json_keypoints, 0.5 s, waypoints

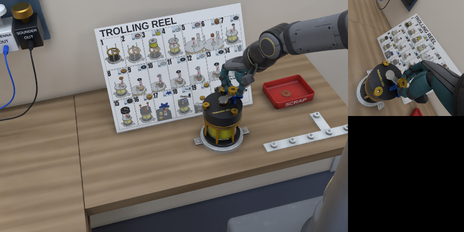R 491 64 992, -1 0 -100, 90 45 -1, 18, tips 10 23 104, 20 55 105, 6 54 105. Base. Camera -220 350 1658, 70 -12 -70, -23 -97 -6
{"arm": {"points": [492.0, 64.1, 1112.2, 473.8, 55.1, 992.4, 508.1, 72.1, 992.0], "thumb": [10.2, 23.4, 104.1], "index": [20.4, 54.8, 104.8], "middle": [5.5, 53.7, 104.8]}, "base": [0.0, 0.0, 0.000]}

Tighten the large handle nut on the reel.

{"arm": {"points": [491.4, 65.0, 1112.2, 480.4, 69.5, 992.2, 502.4, 61.5, 992.1], "thumb": [16.5, 38.4, 100.1], "index": [19.0, 47.2, 102.7], "middle": [5.3, 47.8, 103.0]}, "base": [0.0, -0.1, 0.000]}
